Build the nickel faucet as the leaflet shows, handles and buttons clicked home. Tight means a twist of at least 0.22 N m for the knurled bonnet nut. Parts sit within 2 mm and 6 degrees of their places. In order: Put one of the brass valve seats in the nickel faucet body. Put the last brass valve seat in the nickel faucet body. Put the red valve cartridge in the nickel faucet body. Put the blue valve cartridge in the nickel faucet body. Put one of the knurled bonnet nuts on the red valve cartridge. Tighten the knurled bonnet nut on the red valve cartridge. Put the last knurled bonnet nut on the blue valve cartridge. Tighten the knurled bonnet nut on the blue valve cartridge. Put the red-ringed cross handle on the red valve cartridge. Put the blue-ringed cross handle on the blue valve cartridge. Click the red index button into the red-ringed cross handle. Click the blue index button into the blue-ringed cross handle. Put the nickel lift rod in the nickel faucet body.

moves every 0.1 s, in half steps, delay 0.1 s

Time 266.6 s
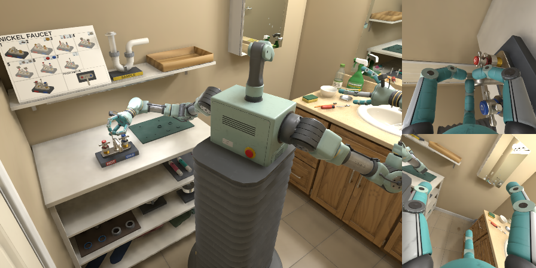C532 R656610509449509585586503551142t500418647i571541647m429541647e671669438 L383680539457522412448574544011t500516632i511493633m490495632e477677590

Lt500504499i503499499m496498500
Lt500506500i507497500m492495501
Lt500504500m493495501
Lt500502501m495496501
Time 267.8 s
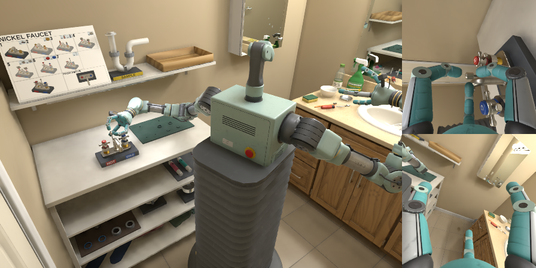C532 R656610509449509585586503551142t500418647i571541647m429541647e671669438 L383680539457522412448574544029t500523633i520489632m481489632e477677590

L505504492
L503506492502500504500
L502506494
L500506496
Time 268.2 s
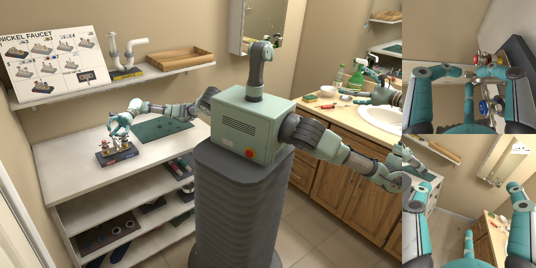C532 R656610509449509585586503551142t500418647i571541647m429541647e671669438 L383681539457521412447573544029t500523633i520489632m481489632e478679589

L500506498
hold
hold
hold
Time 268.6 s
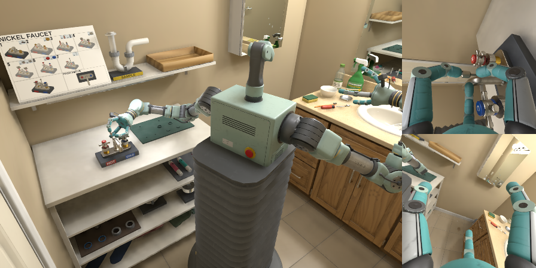C532 R656610509449509585586503551142t500418647i571541647m429541647e671669438 L383682538457521413447572544030t500523633i520488632m481489632e478679589

hold
L500500500
L500500502
L502500504
L502498506i500501500
hold
